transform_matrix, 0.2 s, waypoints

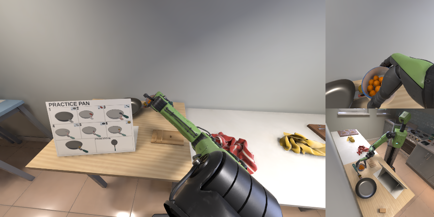R 601 -462 140, 69 0 -72, 23 -95 22, 96, tips 15 -13 122, 21 103 125, 4 96 126, -13 94 121. Base. Head -46 40. Camera 110 -61 587, 54 -55 -64, -71 -70 0
matrix: 0.684 0.232 0.692 0.601 0.322 -0.947 0.000 -0.462 0.655 0.223 -0.722 0.140; gripper: 0.096; thumb: 0.015 -0.013 0.122; index: 0.021 0.103 0.125; middle: 0.004 0.096 0.126; ring: -0.013 0.094 0.121
base: 0.000 0.000 0.000
head: -0.795 0.693

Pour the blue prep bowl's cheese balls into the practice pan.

matrix: 0.579 0.482 0.657 0.679 0.636 -0.772 0.006 -0.442 0.510 0.414 -0.753 0.150; gripper: 0.082; thumb: 0.016 0.010 0.127; index: 0.020 0.091 0.128; middle: 0.004 0.089 0.125
head: -0.797 0.694
